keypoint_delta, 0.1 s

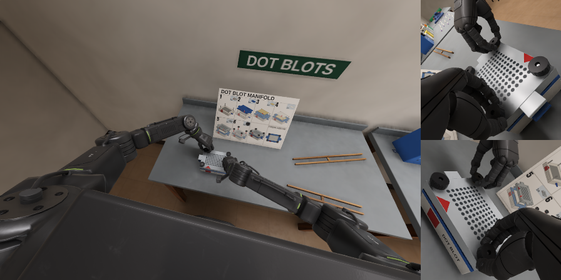R 80 670 271, 0 100 0, -17 0 99, 17, tips 13 25 104, 21 53 105, 5 56 105, -8 34 48, -18 34 44. L -25 670 381, 0 100 1, -94 -1 35, 17, tips 15 -24 104, 20 -54 104, 4 -54 105, -8 -33 49, -18 -33 44. Base. Camera 747, 0 83 55, 100 0 0

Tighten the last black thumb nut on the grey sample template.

R500500500494499514508499487t499502500i499499500m500499500r500499501l500500500 L502499501515500498484500499t499499500i500501500m500501500r500500501l500499500 B500500500
